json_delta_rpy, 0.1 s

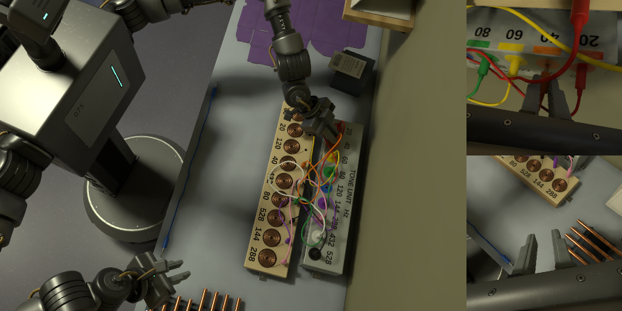R 490 -282 218, 41 47 -78, 86 -48 17, 23. L 724 257 111, 75 -7 -66, 9 100 0, 13. Base. Camera 628 -290 1138, -15 33 -93, 91 41 0

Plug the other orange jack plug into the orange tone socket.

{"left": {"position": {"x": -0.2, "y": 0.4, "z": -0.9}, "grip": 0.00}}
